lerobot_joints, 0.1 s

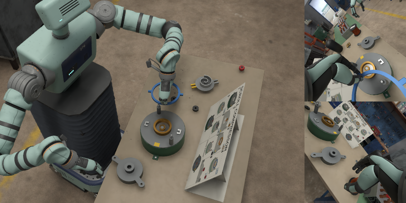R joints 14 65 15 126 102 -98 38, 436 -342 172, 0 0 -100, 91 43 0, 40, tips 13 13 104, 18 66 105, 3 65 105. L joints 76 43 -42 103 109 -104 37, 504 55 204, -7 15 -99, -44 88 16, 0, tips 13 -30 105, 15 -45 106, 5 -38 52. Torso joints 190. Base. Camera 980 -699 1367, -35 50 -79, 84 54 -4
{"right_j1.pos": 13.9, "right_j2.pos": 64.7, "right_j3.pos": 15.4, "right_j4.pos": 126.0, "right_j5.pos": 102.5, "right_j6.pos": -98.4, "right_j7.pos": 37.8, "right_grip.pos": 50, "right_thumb_x.pos": 13.0, "right_thumb_y.pos": 12.7, "right_thumb_z.pos": 104.3, "right_index_x.pos": 18.2, "right_index_y.pos": 65.9, "right_index_z.pos": 105.0, "right_middle_x.pos": 3.0, "right_middle_y.pos": 65.4, "right_middle_z.pos": 104.6, "left_j1.pos": 75.6, "left_j2.pos": 42.6, "left_j3.pos": -41.5, "left_j4.pos": 103.0, "left_j5.pos": 109.3, "left_j6.pos": -103.8, "left_j7.pos": 37.1, "left_grip.pos": 0, "left_thumb_x.pos": 13.4, "left_thumb_y.pos": -29.6, "left_thumb_z.pos": 105.0, "left_index_x.pos": 14.5, "left_index_y.pos": -45.4, "left_index_z.pos": 106.1, "left_middle_x.pos": 5.4, "left_middle_y.pos": -38.1, "left_middle_z.pos": 52.2, "t1.pos": 190.3, "forward.pos": 0.0, "left.pos": 0.0, "turn_left.pos": 0.0}

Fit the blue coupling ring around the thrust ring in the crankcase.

{"right_j1.pos": 13.8, "right_j2.pos": 64.6, "right_j3.pos": 15.5, "right_j4.pos": 126.0, "right_j5.pos": 102.5, "right_j6.pos": -98.3, "right_j7.pos": 37.7, "right_grip.pos": 50, "right_thumb_x.pos": 13.1, "right_thumb_y.pos": 12.2, "right_thumb_z.pos": 104.3, "right_index_x.pos": 18.1, "right_index_y.pos": 65.4, "right_index_z.pos": 105.0, "right_middle_x.pos": 3.0, "right_middle_y.pos": 65.5, "right_middle_z.pos": 104.5, "left_j1.pos": 78.4, "left_j2.pos": 34.2, "left_j3.pos": -43.5, "left_j4.pos": 94.2, "left_j5.pos": 105.8, "left_j6.pos": -102.1, "left_j7.pos": 31.8, "left_grip.pos": 0, "left_thumb_x.pos": 15.2, "left_thumb_y.pos": -40.9, "left_thumb_z.pos": 101.2, "left_index_x.pos": 15.7, "left_index_y.pos": -35.3, "left_index_z.pos": 102.5, "left_middle_x.pos": 5.4, "left_middle_y.pos": -38.1, "left_middle_z.pos": 52.1, "t1.pos": 190.2, "forward.pos": 0.1, "left.pos": 0.1, "turn_left.pos": 0.0}
